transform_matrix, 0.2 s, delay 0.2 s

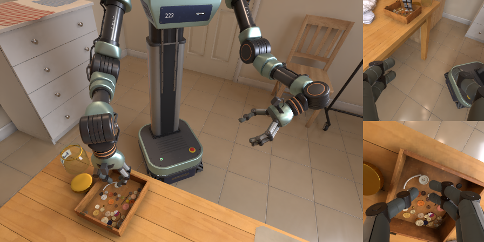R 552 -413 50, 0 1 -100, 34 94 1, 16, tips 0 -17 144, 12 17 146, -12 16 146. L 586 57 152, -20 -78 -59, -96 27 -2, 92, tips 0 55 145, 12 -54 146, -12 -54 146. Camera 937 -386 639, -66 33 -68, 39 92 6
right matrix: -0.939 0.343 0.004 0.552 0.343 0.939 0.008 -0.413 -0.001 0.008 -1.000 0.050; gripper: 0.016; thumb: 0.000 -0.017 0.144; index: 0.012 0.017 0.146; middle: -0.012 0.016 0.146
left matrix: -0.173 -0.964 -0.203 0.586 -0.569 0.266 -0.778 0.057 0.804 -0.020 -0.594 0.152; gripper: 0.092; thumb: 0.000 0.055 0.145; index: 0.012 -0.054 0.146; middle: -0.012 -0.054 0.146

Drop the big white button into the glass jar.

right matrix: -0.939 0.343 0.004 0.547 0.343 0.939 0.008 -0.411 -0.001 0.009 -1.000 0.025; gripper: 0.007; thumb: 0.000 -0.009 0.143; index: 0.012 0.011 0.145; middle: -0.012 0.010 0.145
left matrix: -0.173 -0.964 -0.203 0.586 -0.568 0.266 -0.779 0.057 0.805 -0.020 -0.593 0.152; gripper: 0.093; thumb: 0.000 0.056 0.145
